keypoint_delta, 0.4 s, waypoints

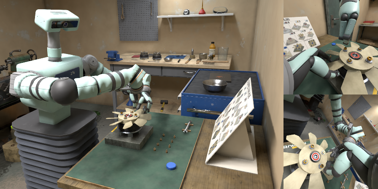R -48 407 1013, 1 100 0, 0 0 100, 9, tips 14 24 90, 14 55 92, 6 37 62. L -22 463 1073, -46 76 -45, -70 0 71, 20, tips 13 -17 105, 12 -62 106, 5 -36 62. Base. Camera 583, -1 32 95, 100 4 0

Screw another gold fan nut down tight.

R503505494510501496491501502t500499500i500501500m500500500 L500500500503500497497500504t500499500i500502500m500500499 B500500500
